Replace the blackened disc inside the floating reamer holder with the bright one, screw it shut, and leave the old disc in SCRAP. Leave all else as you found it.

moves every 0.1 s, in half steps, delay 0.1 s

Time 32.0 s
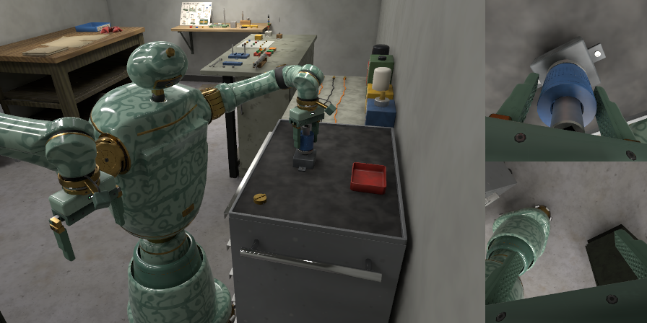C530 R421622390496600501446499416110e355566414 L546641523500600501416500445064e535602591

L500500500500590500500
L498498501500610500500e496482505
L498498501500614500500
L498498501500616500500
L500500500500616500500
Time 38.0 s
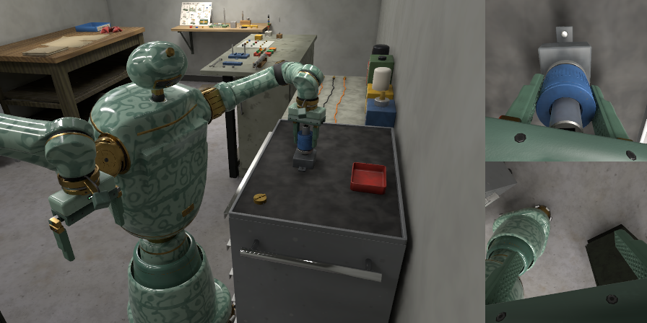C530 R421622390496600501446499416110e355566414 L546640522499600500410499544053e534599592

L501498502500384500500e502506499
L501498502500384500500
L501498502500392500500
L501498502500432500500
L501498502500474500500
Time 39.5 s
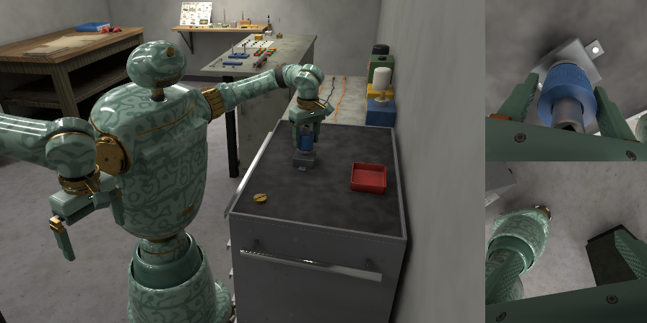C530 R421622390496600501446499416110e355566414 L546640523500600500406500465064e535601592

L497498499500614500500
L500500500500616500500
L500500500499616498500e494484501
L500500500499616498500
L498498501500616500500
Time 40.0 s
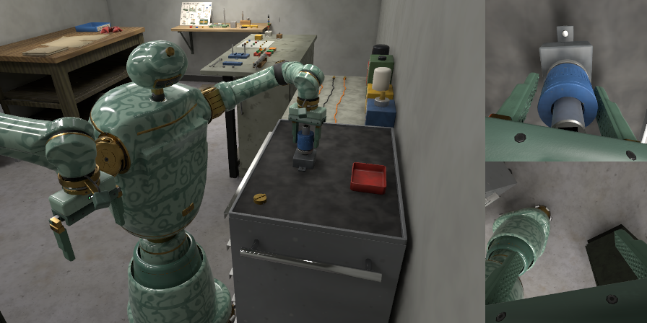C530 R421622390496600501446499416110e355566414 L546640522500600500422500562064e534598592

L498498501500616500500
L500498500500614500500
L500500500499614498500
L498500501499616498500
L498500501500616500500
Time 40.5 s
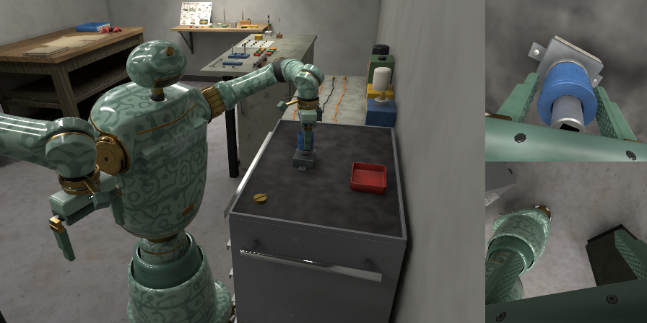C530 R421622390496600501446499416110e355566414 L546640522500600500514500599064e533596592

L500498500500616500500
L500498500500614500500e496486500
L500498500499614498500
L498500501499616498500
L498498501500616500500
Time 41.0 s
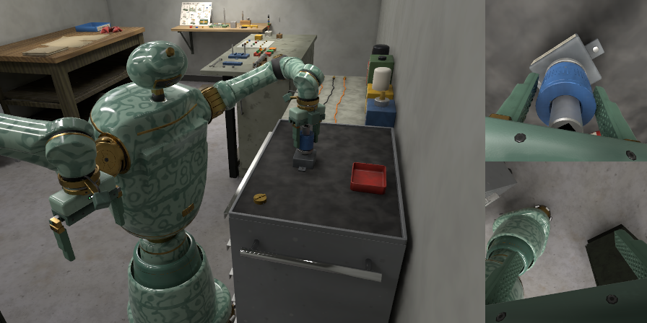C530 R421622390496600501446499416110e355566414 L546640522500600500593500538064e532593592

L501498502500616500500
L500500500500616500500
L500500500500616500500e496486500
L498498501502616499500
L500498500500614500500
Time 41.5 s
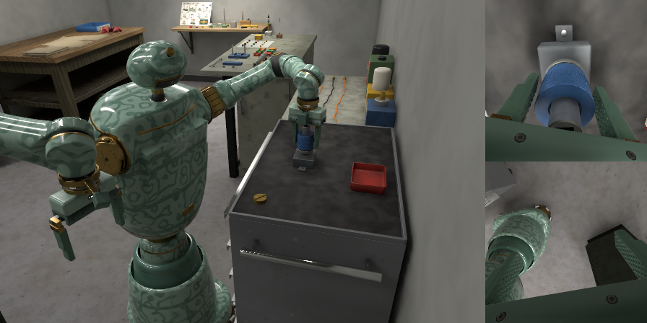C530 R421622390496600501446499416110e355566414 L546640522499600500579501438064e532591593

L498500501500614500500
L500500500500616500500
L500498500500616500500
L500498500500616500500
L498500501500608500500
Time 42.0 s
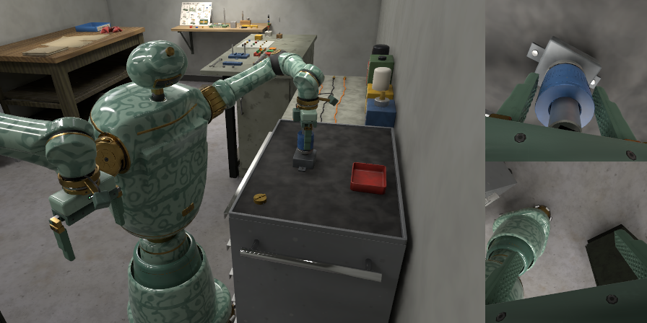C530 R421622390496600501446499416110e355566414 L546640522499600500487500401064e531589592

L498500501500568500500
L498498501500526500500
hold
L500500500500500500460
L501500502500500500460
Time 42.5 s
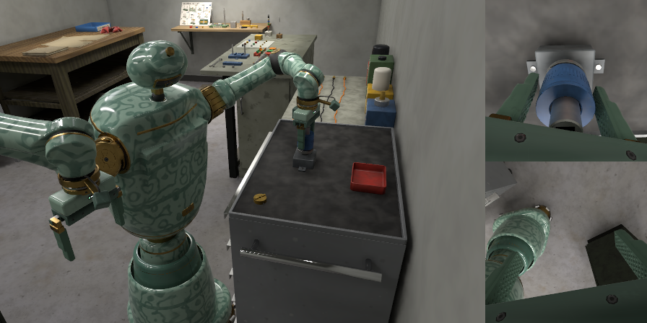C530 R421622390496600501446499416110e355566414 L546640522499600500448500415064e531588593

L501500502500500500460
L500500500500500500490
L500500500500492500490
L500498500500458500490e497494502
L500498500500420500500
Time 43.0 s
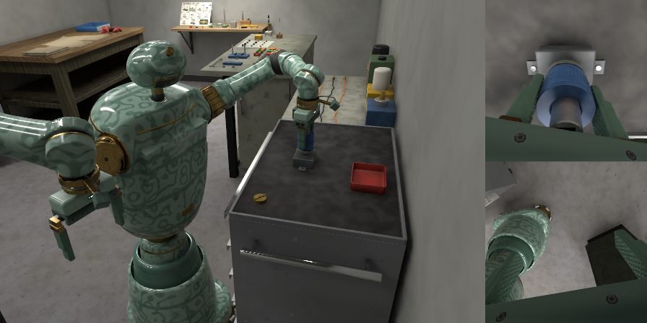C530 R421622390496600501446499416110e355566414 L546640522499600500452500412053e531588592

L500498500500402500500
L500498500500398500500
L500498500500396500500
L500498500500396500500
L500498500500398500500
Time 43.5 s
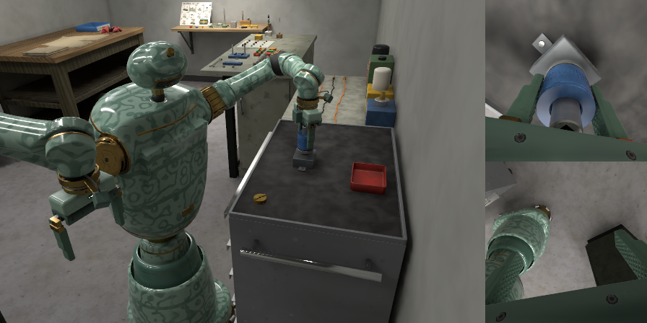C530 R421622390496600501446499416110e355566414 L546640523499600500538501408053e531589593

L499498498500398500500
L499498498500398500500
L499498498500398500500
L500496500500396500500e500500500
L500494500500402500500
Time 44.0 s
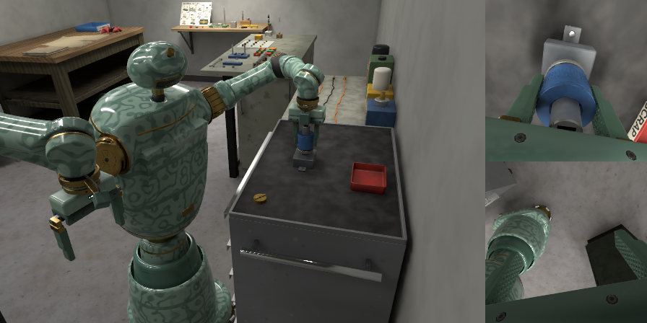C530 R421622390496600501446499416110e355566414 L546640523499600501597501475053e532592592

L499490498499424498500
L501488497499448498500
L500490500500474500500
hold
hold
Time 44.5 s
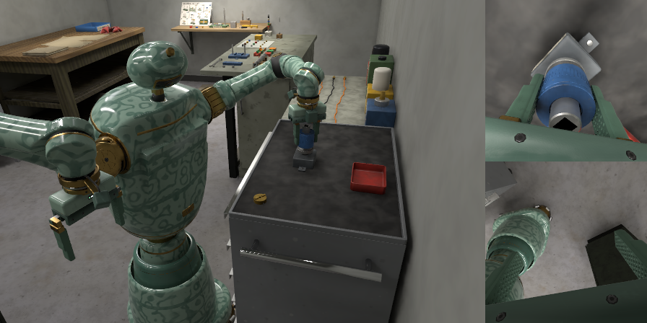C530 R421622390496600501446499416110e355566414 L546639523499600501597500525053e532592592

hold
L499486498
L499470498
L498450501
L498438501
L498428501
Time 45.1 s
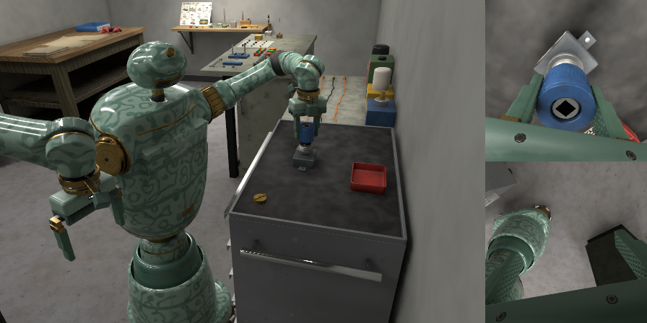C530 R421622390496600501446499416110e355566414 L546632522500600500597500525053e531589592

L498426501500502500500
L501426506500514500500
L504430516500528500500
L509454532500536500500
L513488548500538500500
